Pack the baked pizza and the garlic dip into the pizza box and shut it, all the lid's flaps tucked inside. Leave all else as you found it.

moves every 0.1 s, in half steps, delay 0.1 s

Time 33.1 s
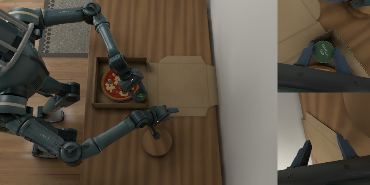C567 R542886391572562533444579475058e437851336 L506890413548575454429502429046e448855506

hold
L497534503
L495524505
L492510509
L493490515502496511500
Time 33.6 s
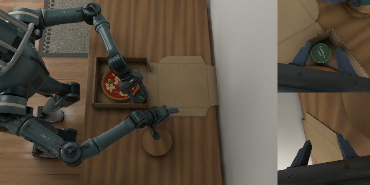C567 R542887391572562533444579475058e437851336 L506890412548574454429503430056e448855506

L495468523500492508500e499472514
R500498500 L499450541499484504500
L506458565500474502503
L518470588502460502500
L524478606502450502503
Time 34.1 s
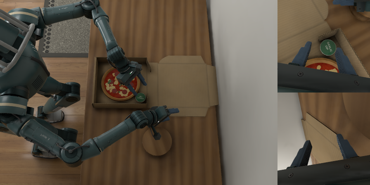C567 R542887391572562533444579475058e437851336 L506883422550577460438500422059e447849512

L525484614502448502500
L524486616501446504500
L524486607502450502500
L519486594502456502505
L513490570502466502500
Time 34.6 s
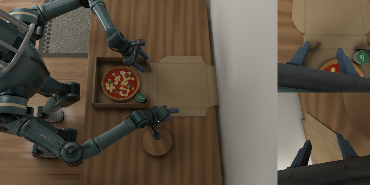C567 R542887391572562533444579475058e437851336 L512877452561578488482500402062e442845524

L509494545502478500500
L506498522
hold
L500500498500500500500
hold
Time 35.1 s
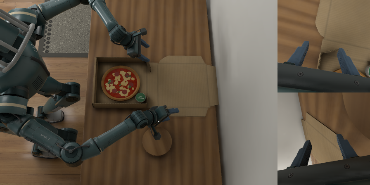C567 R542887391572562533444579475058e437851336 L514876463562579500500500400067e441844526

L502502498
L510504500500500498500
L523508499501500496500
L539514498500500492500
L549522498500500490500
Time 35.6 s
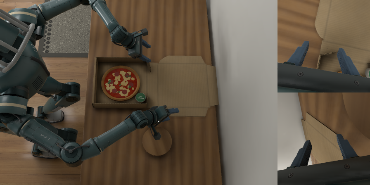C567 R542887391572562533444579475058e437851336 L516876463562578500500500400067e441844525

L546534498500500492500e507512485
L533542497499502494500
L513542499
L490540500498500498500
L471530500
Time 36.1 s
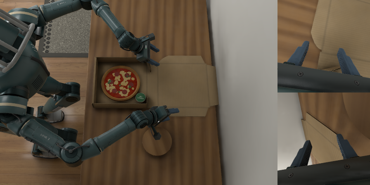C567 R542887391572562533444579475058e437851336 L526886463568574500499500400067e443849522

L459518501
L449508501
L441508506
L446506503
L455502500502500500492
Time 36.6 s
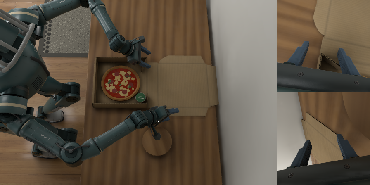C567 R542887391572562533444579475058e437851336 L515890463568573499499499400066e440851529

L467500501
L477500501500500500479
L484500501
L487500501500500502478
L489500502
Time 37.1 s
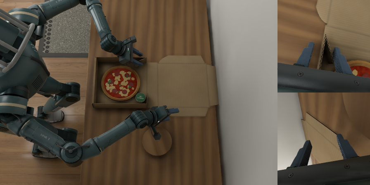C567 R542887391572562533444579475058e437851336 L506891463569573499499500400043e438852532

L489500502502500500478
L492500500
L494500499500500500500
hold
hold
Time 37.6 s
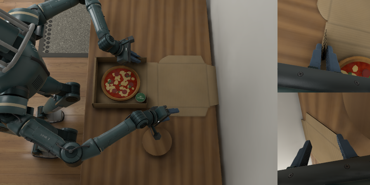C567 R542887391572562533444579475058e437851336 L504891463568573500499500400012e437852533

L500500500500500500488
hold
hold
hold
L500500502498498500500
R500502500 L500500502496496499500
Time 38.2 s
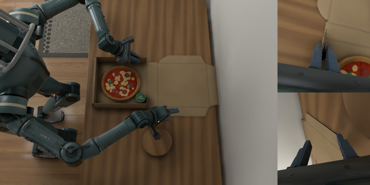C567 R542887391572562533444579475058e437851336 L504891463568573500500500400010e437852533

R500504500500500502500 L499500504492492500500
R500506500 L499500506488488499500
R502506502497500503500 L499500506484488499500
R502506502497500503500 L499500506480488498500
R503504503499500504500 L501500506478490499500e488506516
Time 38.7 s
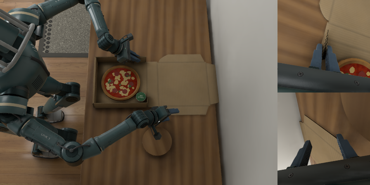C567 R542888391570563532442577474058e438851337 L503890464569573499507492401010e436853534

R505506503499500504500 L499500506480494500500
R515504507 L499500504484496499500
R525504509500500502500 L500500502486496499500
R535502516
R543500519 L500500500494498499500
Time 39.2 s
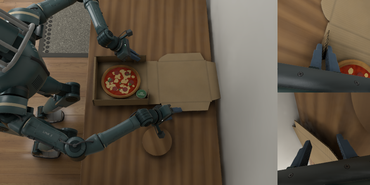C567 R547889393568566532440575473058e440852341 L503890465569571491511477403010e433855538

R545500520
R545500520
R539500519499496496500 L500500498498500500500
R531498517500492492500 L500500498502500498500
R520496512499484485500 L501500496508502500500
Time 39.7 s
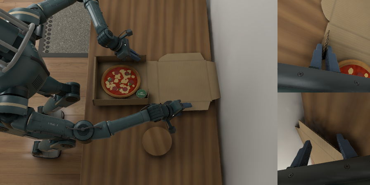C567 R558889398569565533442576471059e447854359 L503890465569571491511477403010e433855538

R509494516501476478500 L501500494512504501500
R499488514500470469500 L502500492516506501500
R489484512499466465500 L502500490518508502500
R483478511497464465500 L502500490518508500500
R477474509492462463500 L502500490518508500500
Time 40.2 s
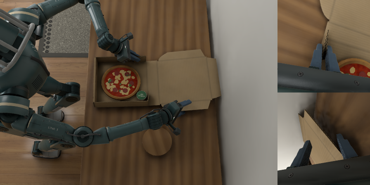C567 R558888401572550548467585460059e445861357 L503890465568573499509490401010e436853535

R470462508484462460500 L502500492512508501500
R461452508476464458500 L501500494508506500500
R455448511469466456500
R450448512463466455500
R448454511460466457500
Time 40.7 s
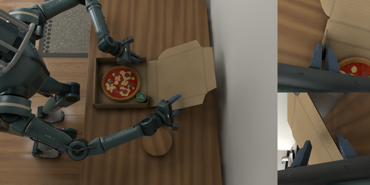C567 R548876403567534566522576438059e440866345 L503890463568573503505500400010e438851531

R449460507458468458500
R448464503456468460500
R449468501455468462500
R451472500455466464500
R451472498452466467500
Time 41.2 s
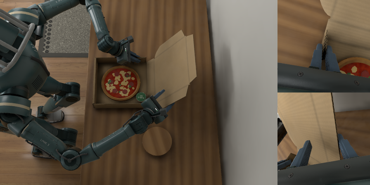C567 R534866404559539571564530430059e435863335 L503890463568573503505500400010e438852532

R450472495449464471500
R446470494448464474500
R443466490449462481500
R442462485448462487491
R440456483448462493500
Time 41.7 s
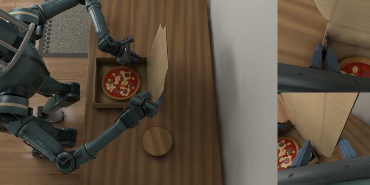C567 R519858402547559566587482454059e433854330 L503890463568573503504499400010e438852532

R442452483453464500486
R445450488461468508500
R451450491466474513491
R458454495468482514500
R465460499467490511493
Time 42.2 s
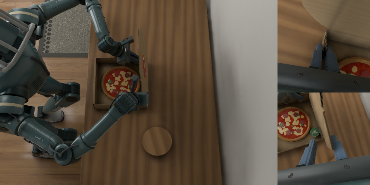C567 R504844398527583549596474491034e435838334 L503890463568573503504500400010e438851531

R476470499460500506500
R484476499451506498496
R488482499452510494500
R492488498459510491489
R496494499473506494500e494468519
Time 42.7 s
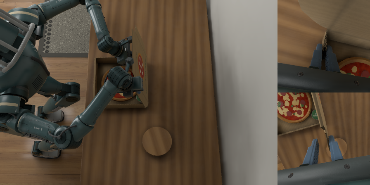C567 R499837398527596512596473498019e437824345 L503890463568573503504500400010e438851531

R498496500486504497485
hold
hold
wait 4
L500500502500500500505
hold
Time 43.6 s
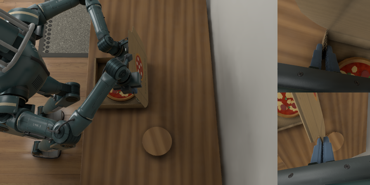C567 R499836397529596501596471499002e436819348 L503890463568573503504500400010e438851531

L497496503500498500512
L491488504
L483478502502500500510
L474464505502502500500
L466454507502506502505e488470516
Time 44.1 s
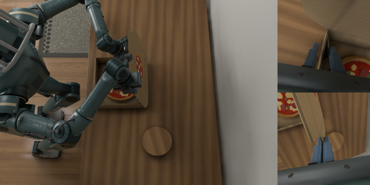C567 R499836397529596502596471499002e436819348 L501888464568573504505500400029e438850532

L462444516507514504500
L459438528515526505504
L460432544523538509500
L461428555526548512504
L466430554530552515500
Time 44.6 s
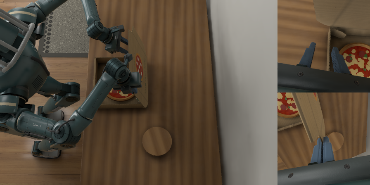C567 R499836397529596502596471499002e436819348 L491872470565576499485511402038e430841541

L473432547532554515503
L490436535532556515500
L508442522532556513500
L521450509532556513500
L529452500532556513500
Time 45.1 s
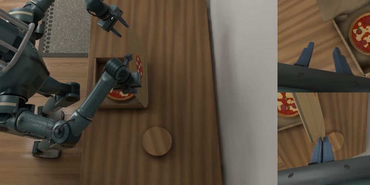C567 R498836397529596501596471499002e436819348 L486854482552585492437531429045e423833547

L533454497532556513500
L533454497530554513500
L529458496528550512500
L527462498527546510500
L521474498519534506500
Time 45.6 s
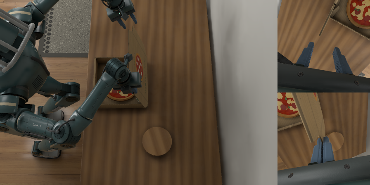C567 R498836397529596501596471499002e436819348 L494841481536593495408534479045e431825535

L513482499511520504500
L506492501506510501500
L502498500
hold
hold
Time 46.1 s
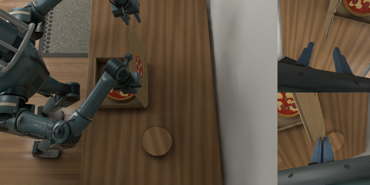C567 R498836397529596501596471499002e436819348 L497837481532595498405532500045e433821528

L501500494
L501500484500500500497
L500500471500500502500
L500500463500498502492
L501498459
L502498462502500502490
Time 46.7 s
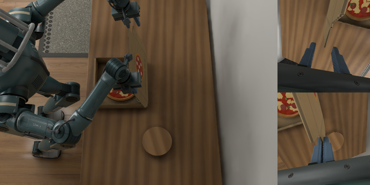C567 R498836397529596501596471499002e436819348 L497837476531595498405531499036e435820524

L500500471
L500500482500500500483
hold
hold
L500500500
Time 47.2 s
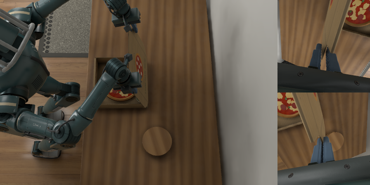C567 R498836397529596501596471499002e436819348 L498836469530595499405530499009e437819519

L500500500500498500491
R498502500502506500500 L498500500498492502500
R496502501504516501500 L496502499494484501500
R493504503510532500500 L492502498490470500500e494496507
R489504504514546501500 L489504496486454499500e492494509
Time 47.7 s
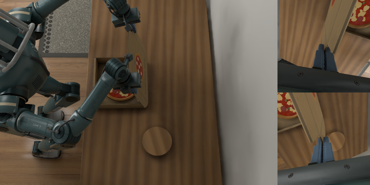C567 R498837397530596502595471493002e436819348 L497836469530595499405530492002e437819519

R487506505518558500500 L487506493482442500500
R486506507520566500500 L483506492480436500500
R484506509522570501500 L482506490478432497500
R483506511523570499500 L482508488476432497500
R481508512523570497500e490494488 L481510486475432495500
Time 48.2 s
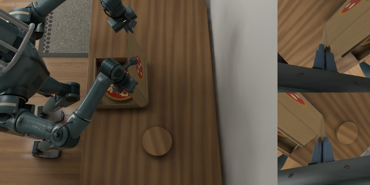C567 R494838399531595502577476441002e435820345 L493838468532595500424525441002e435818522

R481510514524570495500 L479510483475432493500
R476512515526568491500 L477512483473434490500
R474514517527566489500 L475516482472436488500
R472518516528562486500 L471520482471438483500
R468520516529558482500 L467524483472442480500
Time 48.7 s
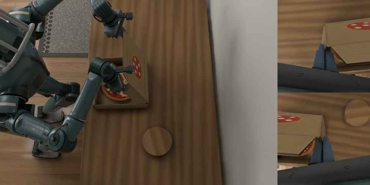C567 R488841402540592501524491403002e432819340 L487840464540592500476511403002e434819526

R464524513525548479500 L464528486474454476500
R463526510519534478500 L464530488478466477500
R468524505512520480500 L469526493486480481500
R477518503507510487500 L478520495493492486500
R489508504501504494500 L488512497497498493500
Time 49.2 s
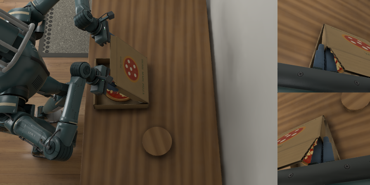C567 R479847405559581501487511401002e429822333 L478847461559581501514491401002e431821532

R497502503
R500500502
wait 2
R504500501 L502502498 B499500500
R508500502 L506502499 B496500500
R514500503 L513504499 B494500500
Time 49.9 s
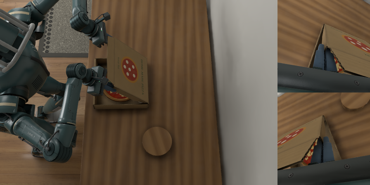C567 R478849405562579501486512402002e428822333 L477848461562579501515490402002e431821532

R518500502 L516504499 B492500500
R522500503 L521504498 B490500500
R524502503 L525504499 B488500500
R528500504 L527504500 B487500500
R530500502 L529502500 B486499500
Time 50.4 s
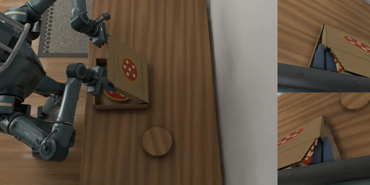C567 R478849405562579501486512402002e425823334 L477848461562579501515490402002e427822532

R532500503 L531502499 B485499500
R533502501 L531504499 B485500500
R532500503 L531504499 B485500500
R532500503 L531504499e504498493 B486500500
R530502502 L529504498 B486499501
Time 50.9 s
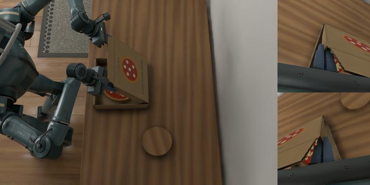C567 R478848405562579501486512402002e419824336 L477848461562579501515490402002e420823529

R528502504 L527504498 B487499501
R524502503 L525504499 B489500500
R520500504 L521504498 B491500500
R518500504 L516504499 B492500500
R512502503 L513504499 B494500500
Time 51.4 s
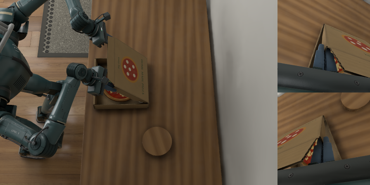C567 R478848405562579501486512402002e414825338 L477848461562579502515490402002e415823527

R507502504
hold
R502502502
hold
L502504498
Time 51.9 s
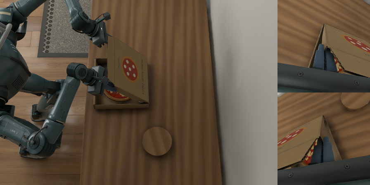C567 R478848405562579501486512402002e413825339 L477848461562579502515490402002e414823527

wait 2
R496506501501500496500 L496506501501500496500
R490512500500500492500 L490512500500500492500
R482522500499500485500 L484522501499500485500
R476530499501502478500 L475532501501500478500
R472538498500502473500 L471540500500500473500
